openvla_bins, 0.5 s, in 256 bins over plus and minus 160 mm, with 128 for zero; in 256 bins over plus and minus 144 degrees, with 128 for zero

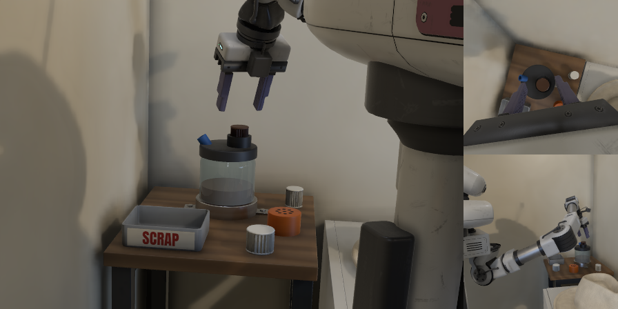R 15 -88 1186, -19 79 58, 93 -4 36, 57. Base. Camera 1221, 4 -97 -22

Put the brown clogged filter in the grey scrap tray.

127 153 134 128 128 128 118 128 128 128
